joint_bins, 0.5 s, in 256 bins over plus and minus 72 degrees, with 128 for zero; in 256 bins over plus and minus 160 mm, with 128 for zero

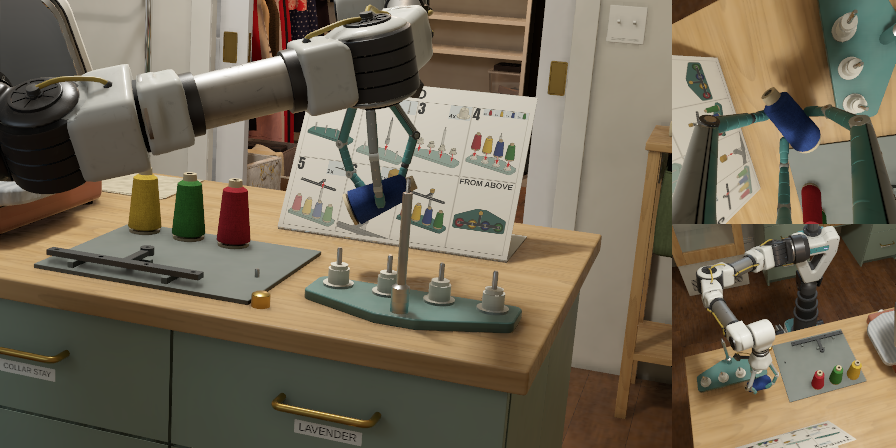R joints 124 60 -111 77 -87 91 60, 621 -440 1034, 15 -14 -98, -68 70 -20, 53, tips 0 -29 198, 35 20 200, -25 15 199. Torso joints 295. Base. Camera -1027 -906 1414, 92 30 -25, 32 -94 6

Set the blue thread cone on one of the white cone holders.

137 124 117 152 104 143 158 55 128 128 128 128 128 128 128 128 128 128 128 128 128
